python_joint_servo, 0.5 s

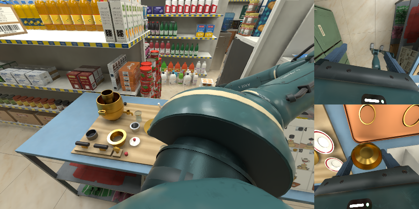R joints 64 138 -111 108 -80 48 30, 17 -601 907, 0 0 -100, -92 -39 0, 81. L joints -35 126 35 95 118 -83 24, 452 369 1134, 0 0 -100, 0 -100 0, 110. Torso joints 449. Base. Head -63 38. Camera 69 -77 1390, 36 -70 -62, -89 -46 0
right.servo_j([1.113, 2.413, -1.939, 1.893, -1.399, 0.837, 0.518])
right.gripper.move(0.081)
left.servo_j([-0.606, 2.193, 0.607, 1.657, 2.065, -1.442, 0.417])
left.gripper.move(0.110)
torso.move(0.449)
base.move(0.000, 0.000, 0.000)
head.move(-1.098, 0.663)

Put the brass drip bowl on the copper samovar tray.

right.servo_j([1.358, 2.368, -2.115, 1.343, -1.213, 0.954, 0.052])
right.gripper.move(0.077)
left.servo_j([-0.607, 2.194, 0.607, 1.656, 2.065, -1.442, 0.416])
head.move(-1.096, 0.663)
